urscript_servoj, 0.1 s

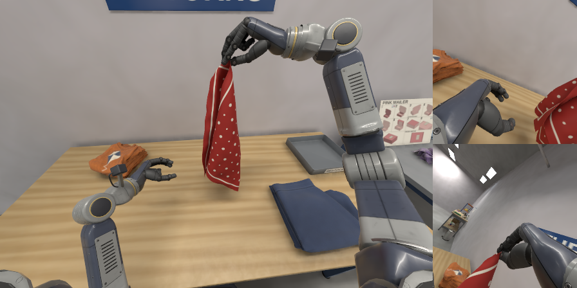R joints 29 90 -36 69 121 -65 -33, 532 -26 1391, 17 77 -61, 13 60 79, 0, tips 15 39 125, 23 46 124, 6 48 126, -10 43 56, -22 42 51. L joints 26 4 -4 126 45 -74 38, 469 170 1041, 39 -80 -45, -90 -44 0, 45, tips 15 -17 124, 24 -77 125, 6 -77 125, -10 -40 66, -21 -39 60. Torso joints 593. Base. Head 0 40. Camera 118 0 1464, 76 0 -65, 0 -100 0
servoj([0.5025, 1.5718, -0.6357, 1.2127, 2.1115, -1.1338, -0.5809]) # right
rq_move(255) # right
set_thumb([0.015, 0.039, 0.125]) # right
set_index([0.023, 0.046, 0.124]) # right
set_middle([0.006, 0.048, 0.126]) # right
set_ring([-0.010, 0.043, 0.056]) # right
set_little([-0.022, 0.042, 0.051]) # right
servoj([0.4604, 0.0667, -0.0711, 2.2017, 0.7800, -1.2978, 0.6651]) # left
rq_move(134) # left
set_thumb([0.015, -0.017, 0.124]) # left
set_index([0.024, -0.077, 0.125]) # left
set_middle([0.006, -0.077, 0.125]) # left
set_ring([-0.010, -0.040, 0.066]) # left
set_little([-0.021, -0.039, 0.060]) # left
set_torso([0.593])
set_base([0.000, 0.000, 0.0000])
set_head([-0.0013, 0.7006])

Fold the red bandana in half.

rq_move(254) # right
set_thumb([0.021, 0.081, 0.101]) # right
set_index([0.017, 0.028, 0.114]) # right
set_middle([0.003, 0.027, 0.111]) # right
set_ring([-0.010, 0.044, 0.056]) # right
set_little([-0.021, 0.042, 0.051]) # right
servoj([0.3596, -0.0432, -0.1577, 2.2774, 0.5534, -1.1291, 0.8357]) # left
rq_move(133) # left
set_thumb([0.015, -0.016, 0.124]) # left
set_index([0.024, -0.077, 0.126]) # left
set_middle([0.006, -0.078, 0.125]) # left
set_ring([-0.010, -0.040, 0.067]) # left
